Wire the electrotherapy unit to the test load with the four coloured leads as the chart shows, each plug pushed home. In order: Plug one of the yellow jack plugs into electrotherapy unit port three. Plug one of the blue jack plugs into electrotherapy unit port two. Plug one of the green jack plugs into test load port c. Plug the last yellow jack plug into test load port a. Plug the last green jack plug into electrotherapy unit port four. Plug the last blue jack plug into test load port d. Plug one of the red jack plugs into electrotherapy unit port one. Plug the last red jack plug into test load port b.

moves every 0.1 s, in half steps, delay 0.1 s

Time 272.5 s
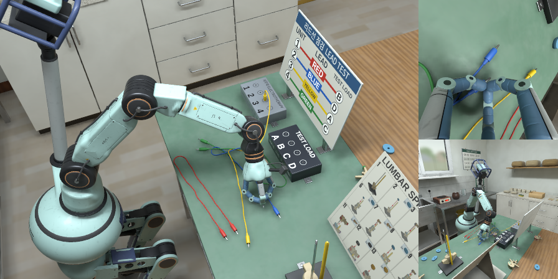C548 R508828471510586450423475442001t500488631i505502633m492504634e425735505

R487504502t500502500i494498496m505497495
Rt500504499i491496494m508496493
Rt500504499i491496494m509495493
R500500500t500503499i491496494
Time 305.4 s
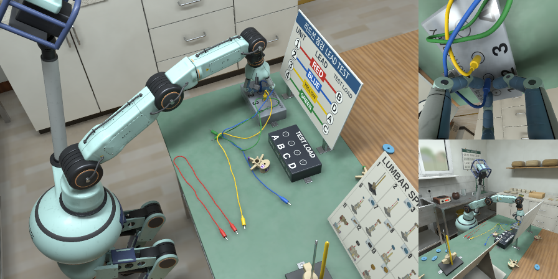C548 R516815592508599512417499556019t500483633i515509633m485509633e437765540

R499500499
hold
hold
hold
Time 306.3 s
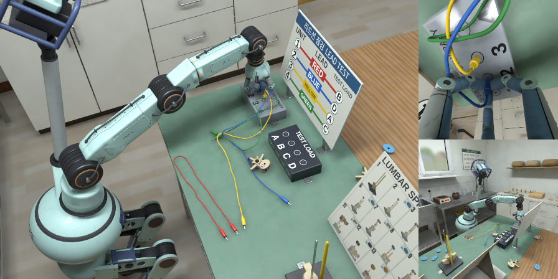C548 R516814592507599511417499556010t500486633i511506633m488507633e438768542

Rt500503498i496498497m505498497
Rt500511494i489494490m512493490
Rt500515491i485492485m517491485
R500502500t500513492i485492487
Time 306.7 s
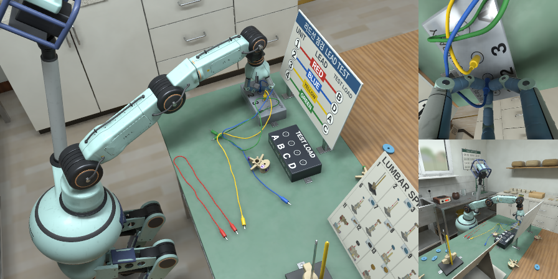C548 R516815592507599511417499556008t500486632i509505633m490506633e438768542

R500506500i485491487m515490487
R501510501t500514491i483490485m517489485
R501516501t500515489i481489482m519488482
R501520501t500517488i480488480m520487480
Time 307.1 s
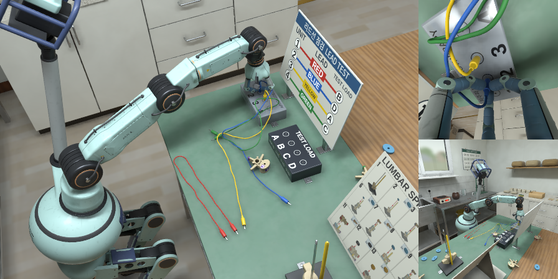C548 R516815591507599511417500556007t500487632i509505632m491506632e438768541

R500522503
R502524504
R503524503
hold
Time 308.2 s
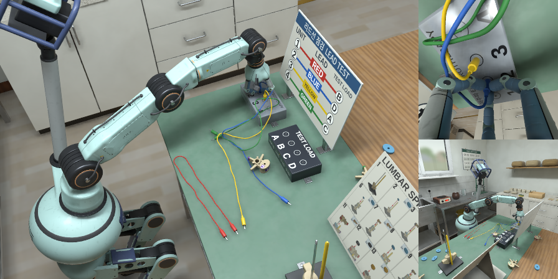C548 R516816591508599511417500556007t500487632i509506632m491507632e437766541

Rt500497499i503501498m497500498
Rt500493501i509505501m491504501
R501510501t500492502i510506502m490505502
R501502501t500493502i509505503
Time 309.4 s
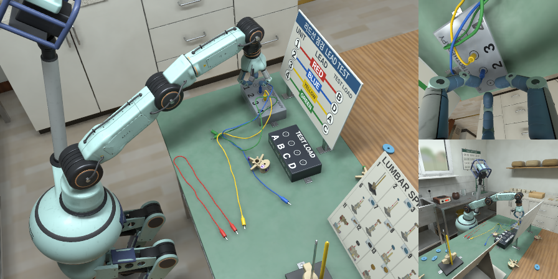C548 R511802589504599511421496561027t500477633i518511632m482510633e436763540

R450496445503558538500
R453494444502558537500
R458494451500550533500
R465498458502542528500
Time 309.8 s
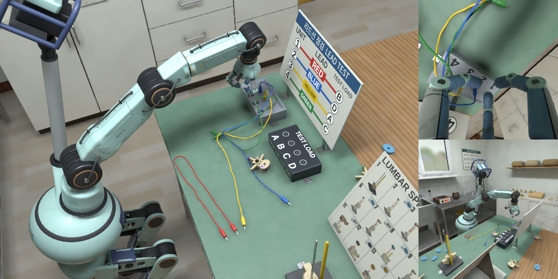C548 R500799577483597515456479587025t500479632i518511632m482510633e433751531

R471500466501534523500
R476498473501528520500
R486498482501520514500
R491500489500512508500
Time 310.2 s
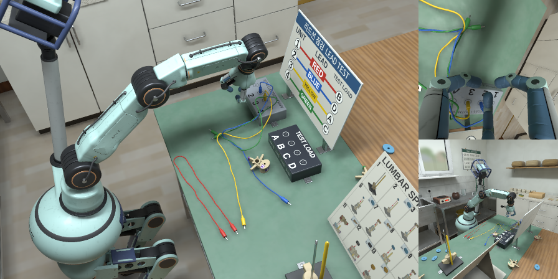C548 R493798569471593522485473595025t500479632i518511632m482510633e430745525

R494500495499506504500
hold
hold
hold
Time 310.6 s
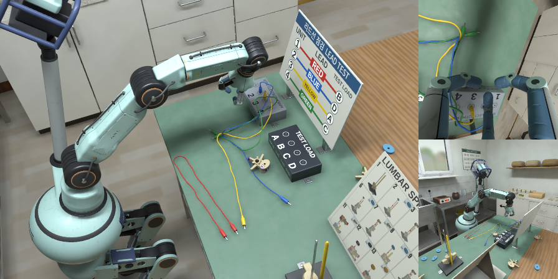C548 R491798568469592524492473596025t500479632i518511632m482510633e429744523

hold
R487514478500508506500
R475528453501518511500
R467532441501522514500
R466534442499522516500
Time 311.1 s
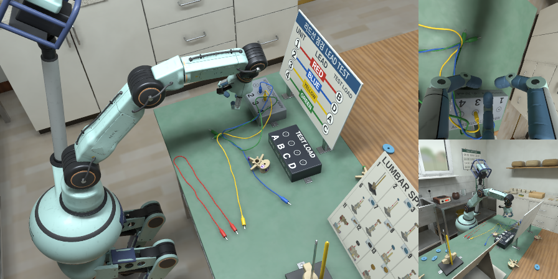C548 R489801563467591526500472596025t500479632i518511632m482510633e427740520

R467534447499520513500
R469528453499516510500
R474522463499514510500
R481518470499512507500
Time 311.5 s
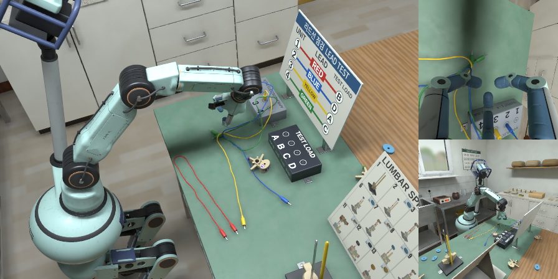C548 R482808552462587532517473595025t500479632i518511632m482510633e422734515

R487512478499508504500
R491508486500504503500
hold
R499502499
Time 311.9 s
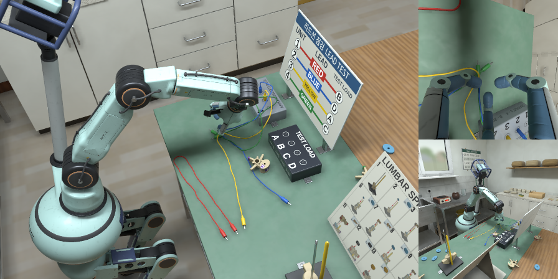C548 R478811547461586534524474593025t500479632i518511632m482510633e421732512

hold
hold
hold
R492514509500516500500
R483528519500530500500
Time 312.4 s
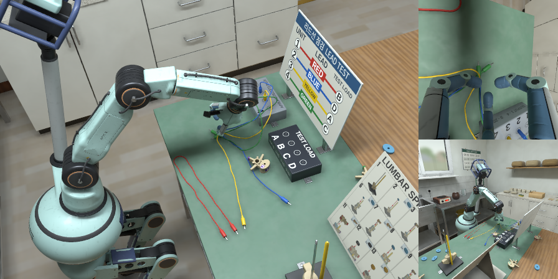C548 R478812547462586535526474593025t500479632i518511632m482510633e420732512

R476536527500536500500
R475542528499542499500
R477540525499540499500
R481538521500534500500
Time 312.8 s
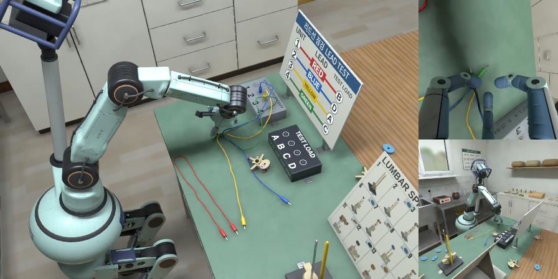C548 R474819552471586543548474584025t500479632i518511632m482510633e415728512

R487536515500524500500
R491532510500516500500
R495526506
R497520503500500500500
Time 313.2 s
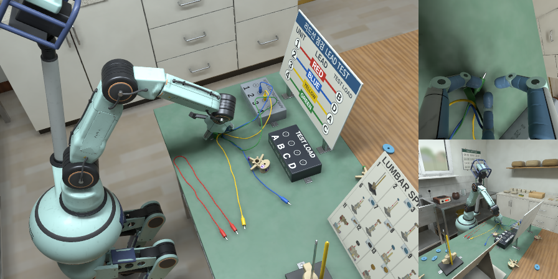C548 R471827556480586547563475573025t500479632i518511632m482510633e412726512

R500510500500484500500
R500504497500466500500
R500502494500456500500
R500500494500456500500
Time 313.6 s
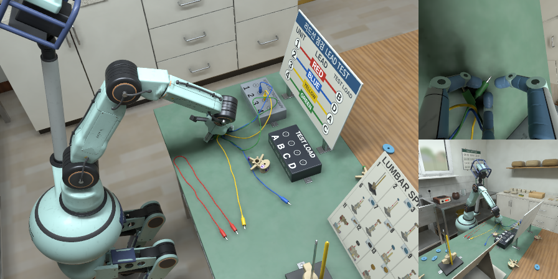C548 R470830555473586543551475582025t500479632i518511632m482510633e417730514

R500500494500460500500
R500502497500466500500
R500504497500480500500
R501506499t500500501
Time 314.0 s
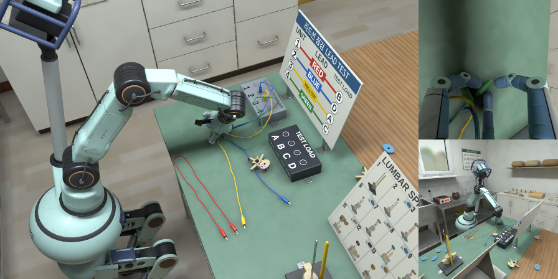C548 R470830554463586535528474593025t500479632i518511632m482510633e420732515

hold
hold
hold
Rm499500500
hold
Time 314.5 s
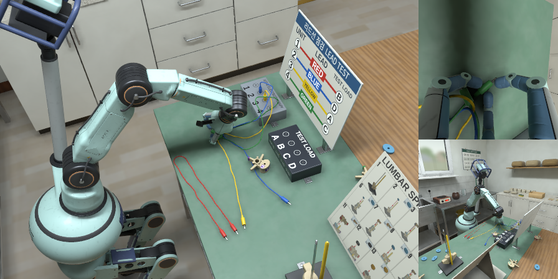C548 R470830554462586534525475593024t500480632i518511632m483510632e421733516

hold
R501506499500504500500t500505500i496497500m504498500
R503508500500506500500
R501510501
R500510503501502501500t500503500i496498500m503497500
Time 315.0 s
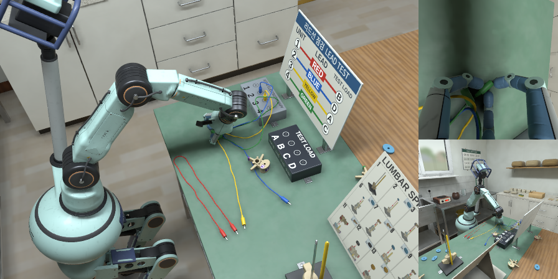C548 R470830554462586534527475593018t500483632i515509633m485509632e421733515

Rt500503501i496498500m503497501
R500508503t500503501i496498500m503497501
R499502501t500502499i495497497m503497498
R499494501t500508494i486492489m511492490
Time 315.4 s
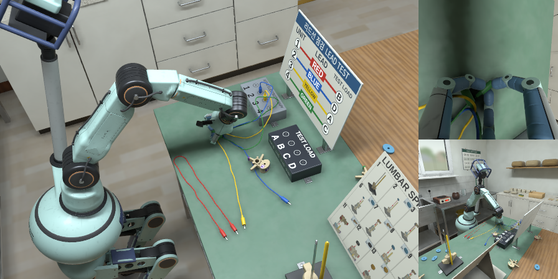C548 R470830554463586535528475593012t500486633i513508634m489508633e421733515

R499482501t500514489i479488481m519488482
R500474500i480489481m519488482
R500472500t500511492i486492488m515491487
R500474500i490495493
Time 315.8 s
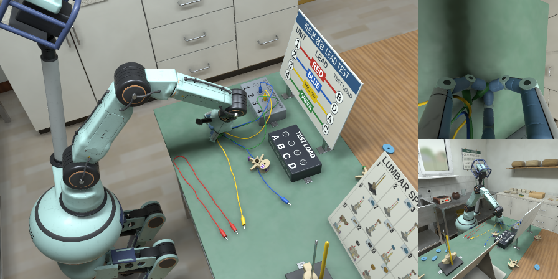C548 R470827554462586535528475593007t500487632i507504628m489507632e419732515

R500484500i493497498m515490487
Ri497498501
hold
R500500500t500511491m513488486
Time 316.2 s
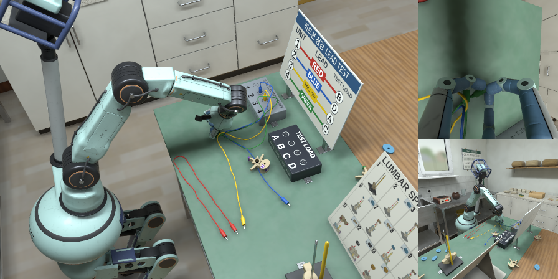C548 R470824554462586535528475593004t500487632i505502627m490508632e418731515

Ri500500502
Ri508505508
Ri504503507
Ri503503506m512487486
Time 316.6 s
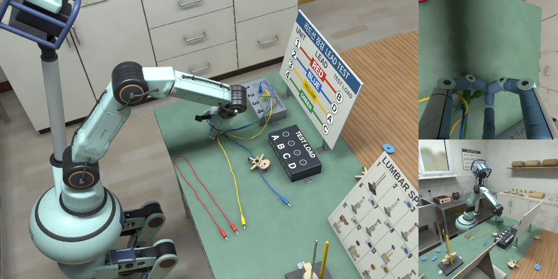C548 R470824554462586535528475593005t500487632i506503628m491508632e418731515

Ri501502505
Ri499501504
Ri497501504
hold
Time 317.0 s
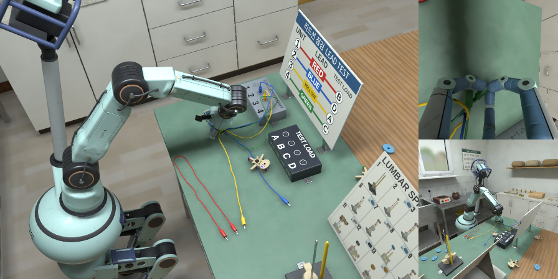C548 R470824554462586535528475593006t500487632i507504630m491508632e418731515

hold
hold
hold
hold
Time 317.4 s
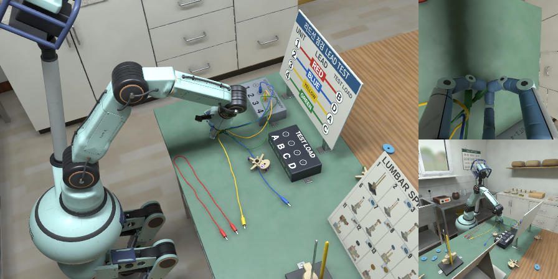C548 R470824554462586535528475593006t500487632i506503631m491508633e418731515

R493500507
R484502515
R477506522
R477508522
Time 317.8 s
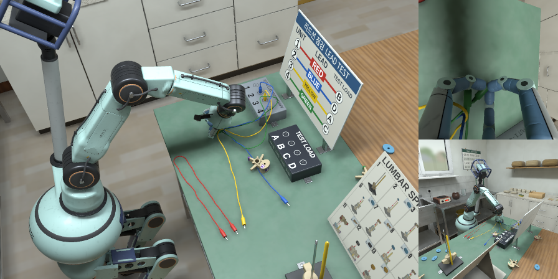C548 R468824556462586535528475593006t500487632i506503631m490508633e417730516

R477512520
R482516517
R485518514
R489518509
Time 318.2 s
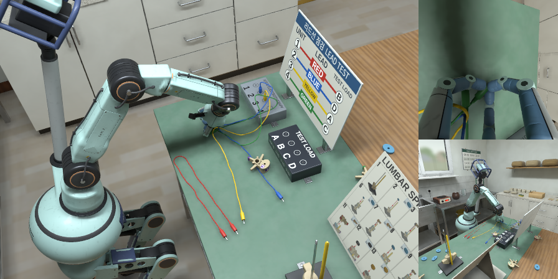C548 R464827560462586535528475593006t500487632i506503631m490508633e416729516

R493514505
R497512503
hold
hold
